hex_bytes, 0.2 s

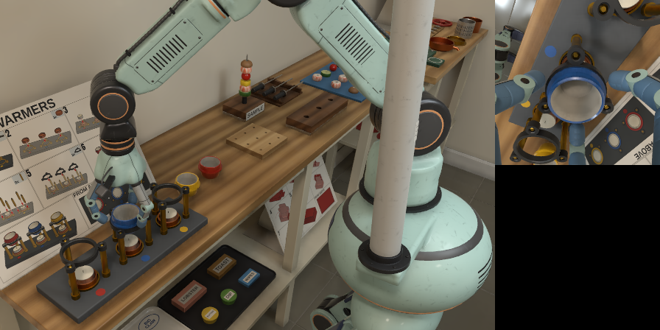R -206 622 745, 0 100 0, -81 0 59, 70, tips 0 -43 146, 37 21 146, -37 21 147. Base. Camera 737, 3 55 83, 100 -6 0

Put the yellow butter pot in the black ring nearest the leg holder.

7FF80078D8008008007F1800800800800800800800800800800800800
